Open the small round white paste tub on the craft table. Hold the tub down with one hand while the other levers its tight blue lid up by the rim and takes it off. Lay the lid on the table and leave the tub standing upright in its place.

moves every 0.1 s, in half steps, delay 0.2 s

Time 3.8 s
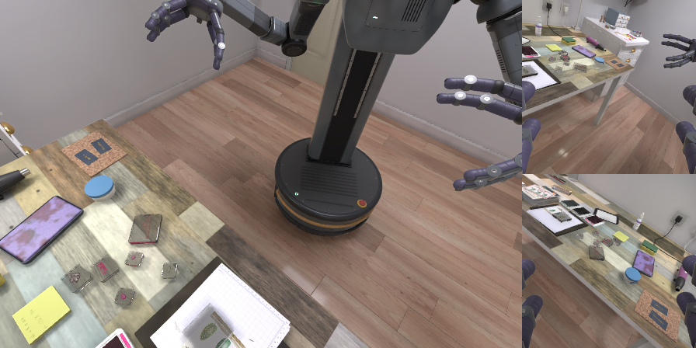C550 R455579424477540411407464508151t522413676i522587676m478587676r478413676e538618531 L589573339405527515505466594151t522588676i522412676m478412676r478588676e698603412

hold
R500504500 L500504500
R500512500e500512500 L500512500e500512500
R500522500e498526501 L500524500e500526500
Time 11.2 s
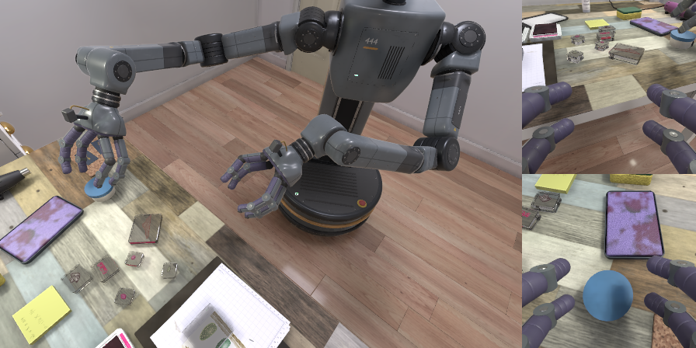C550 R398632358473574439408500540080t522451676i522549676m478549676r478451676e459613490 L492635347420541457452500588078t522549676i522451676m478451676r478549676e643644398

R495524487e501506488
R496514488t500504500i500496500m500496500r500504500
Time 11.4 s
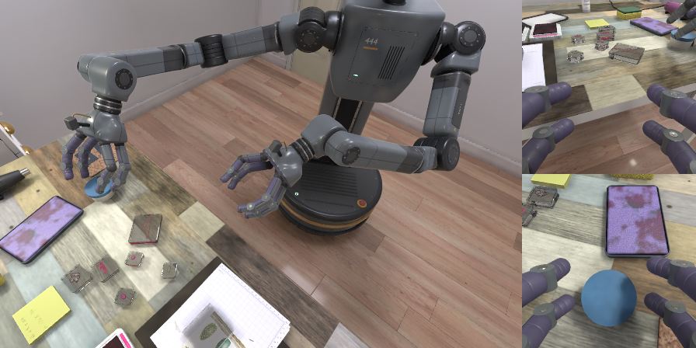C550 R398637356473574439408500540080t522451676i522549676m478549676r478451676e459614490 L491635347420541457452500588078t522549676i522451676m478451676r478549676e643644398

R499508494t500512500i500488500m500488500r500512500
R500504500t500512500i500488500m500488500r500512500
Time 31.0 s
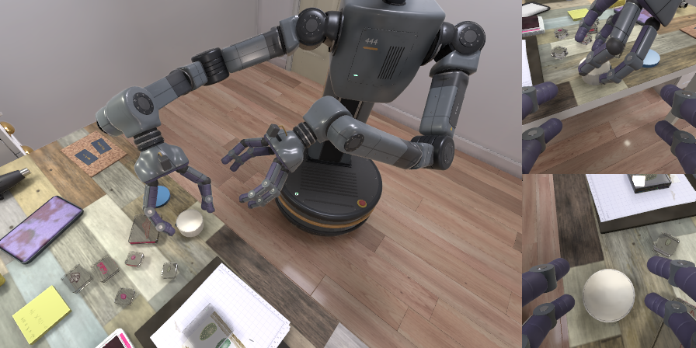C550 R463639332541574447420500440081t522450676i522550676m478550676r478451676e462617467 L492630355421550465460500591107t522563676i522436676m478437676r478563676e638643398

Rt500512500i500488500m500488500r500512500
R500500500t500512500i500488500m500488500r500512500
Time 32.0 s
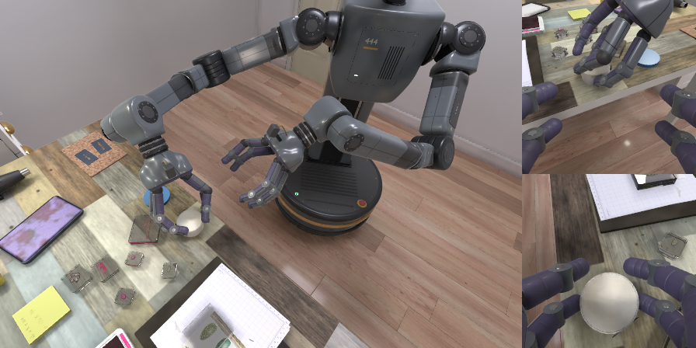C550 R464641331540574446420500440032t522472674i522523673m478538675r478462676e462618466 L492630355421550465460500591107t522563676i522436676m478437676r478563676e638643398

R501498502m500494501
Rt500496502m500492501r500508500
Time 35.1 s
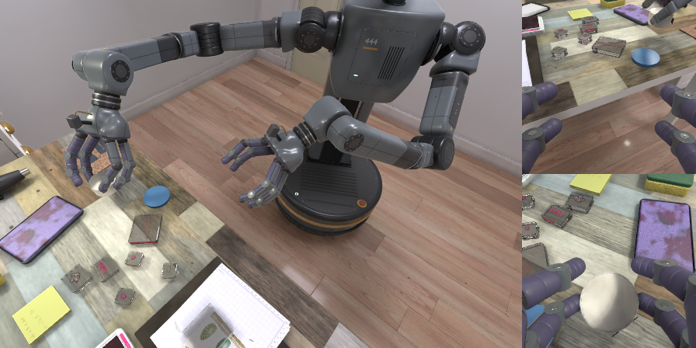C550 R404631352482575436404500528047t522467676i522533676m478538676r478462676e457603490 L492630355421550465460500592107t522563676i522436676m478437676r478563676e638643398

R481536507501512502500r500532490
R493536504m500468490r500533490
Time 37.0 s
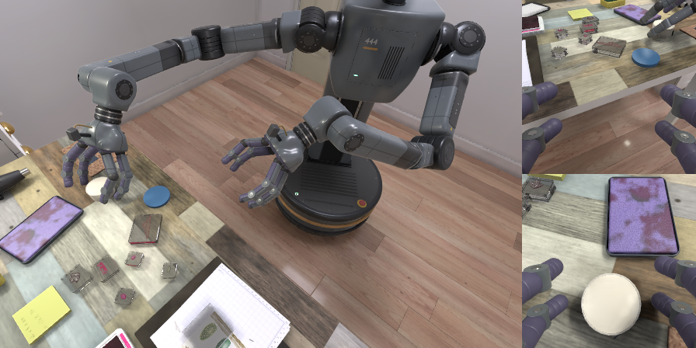C550 R397641354474575439408500539096t522443676i522557676m478558676r478443676e458606490 L492630355421550465460500591107t522563676i522436676m478437676r478563676e638643398

R510438519495500503500
R513436529493500504500
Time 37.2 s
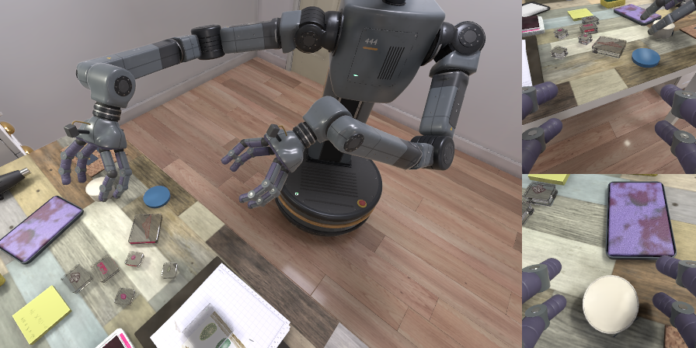C550 R397638355474575439408500539101t522440676i522560676m478560676r478440676e458606491 L492630355421550465460500591107t522563676i522436676m478437676r478563676e638643398

R515438537493500504500
R516448539495502503500
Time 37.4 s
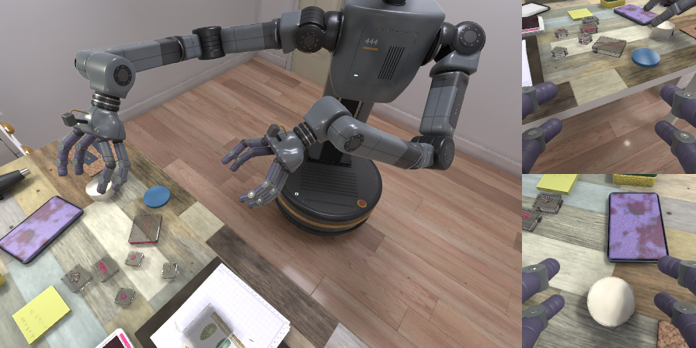C550 R398631356473573437408500539103t522439676i522561676m478561676r478438676e458608492 L492630355421550465460500591107t522563676i522436676m478437676r478563676e638643398

R517458536496502502500
R514470531496500502500
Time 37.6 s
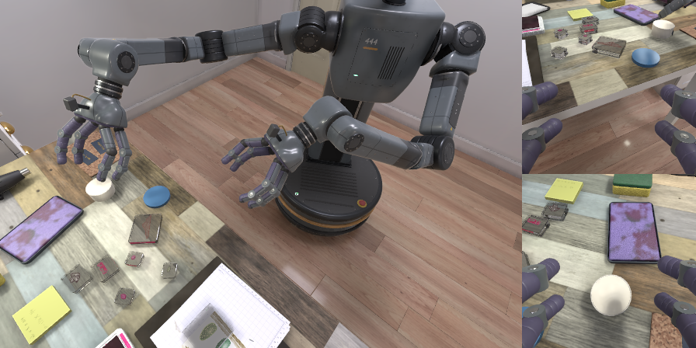C550 R400624360472571435408500539103t522439676i522561676m478561676r478438676e460613494 L492630355421550465460500592107t522563676i522436676m478437676r478563676e638643398

R510478524
R506490512
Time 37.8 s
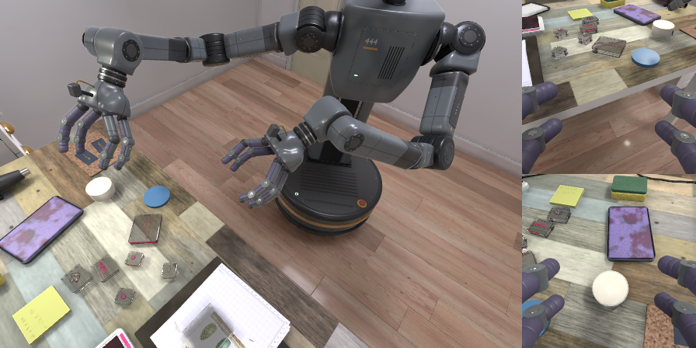C550 R402619365471569434408500540103t522439676i522561676m478561676r478438676e461617496 L492630355421550465460500592107t522563676i522436676m478437676r478563676e638643398

R502496504500500500500
hold
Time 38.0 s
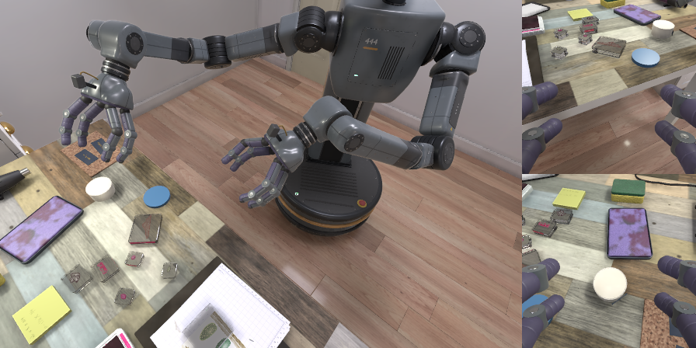C550 R403617368471568433408500540103t522439676i522561676m478561676r478438676e462619498 L492630355421550465460500592107t522563676i522436676m478437676r478563676e638643398

hold
hold
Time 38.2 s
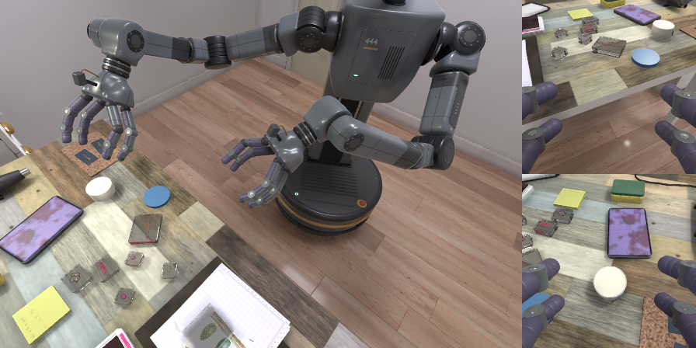C550 R403616368471568433408500540103t522439676i522561676m478561676r478438676e462619498 L492630355421550465460500591107t522563676i522436676m478437676r478563676e638643398

hold
hold
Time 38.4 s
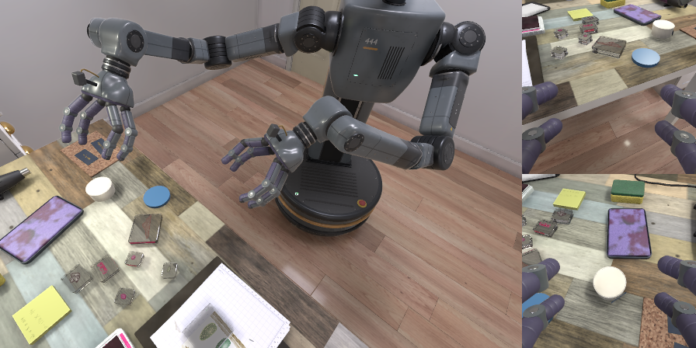C550 R403616368471568433408500540103t522439676i522561676m478561676r478438676e462619498 L492630355421550465460500591107t522563676i522436676m478437676r478563676e638643398

hold
hold
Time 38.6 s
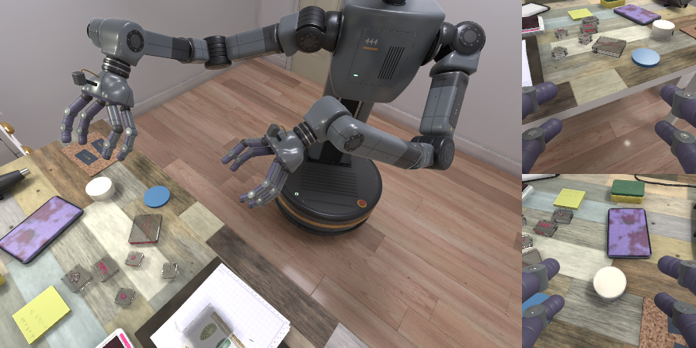C550 R403616368471568433408500540103t522439676i522561676m478561676r478438676e462619498 L492630355421550465460500591107t522563676i522436676m478437676r478563676e638643398

hold
hold
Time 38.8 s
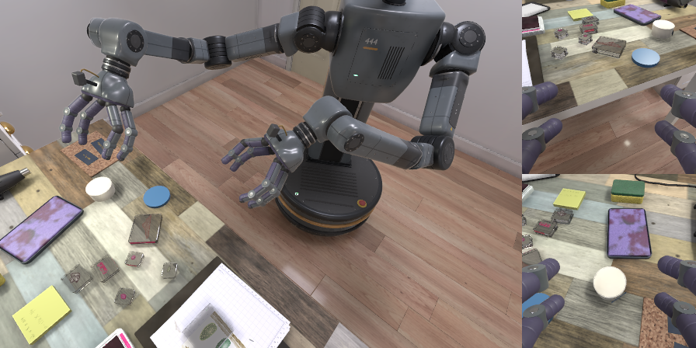C550 R403616368471568433408500540103t522439676i522561676m478561676r478438676e462619498 L492630355421550465460500591107t522563676i522436676m478437676r478563676e638643398

done
